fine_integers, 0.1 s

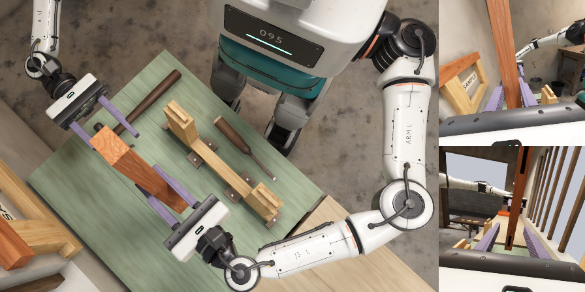R 454 -199 356, 30 95 0, 95 -30 1, 66. L 493 -95 401, -30 -93 -20, -95 30 0, 36. Base. Camera 513 68 1144, -19 -9 -98, -44 90 0
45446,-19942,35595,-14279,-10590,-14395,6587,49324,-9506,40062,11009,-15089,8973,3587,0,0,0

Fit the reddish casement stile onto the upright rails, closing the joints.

43788,-22442,35093,-14244,-10604,-14381,6587,49571,-8100,40995,12168,-16801,8118,2535,-7,0,-1
